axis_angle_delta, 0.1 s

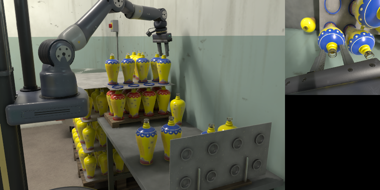R 672 273 398, 18 7 -98, -40 92 0, 40. Base. Camera 25 -1059 504, 35 91 -23, 93 -36 -1

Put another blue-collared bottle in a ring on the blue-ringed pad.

position: 0.0 0.0 0.0; rotation: 0.83 -0.55 -0.08 0.1; gripper: 4.7
base: 0.0 0.0 0.0
